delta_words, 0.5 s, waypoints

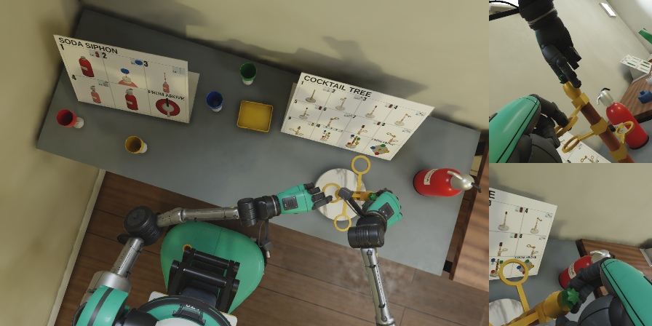R 359 1052 -44, 1 100 1, 85 -1 53, 16, tips 17 32 123, 22 70 126, 6 57 123, -10 43 56, -22 41 51. L 227 1123 -41, 69 71 15, -69 71 -16, 39, tips 15 -9 124, 15 -82 125, 7 -44 74, -10 -40 66, -21 -39 59. Base. Camera 1414, 1 100 6, 100 -1 0

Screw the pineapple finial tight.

R left 6 down 1 away 3 ccw 1 open 11t501492501i501506500m500512501r500499502l500499501 L away 3 tipaway 0 open 1t500500500i500499500m500501499r500500499l500500500 B500500500
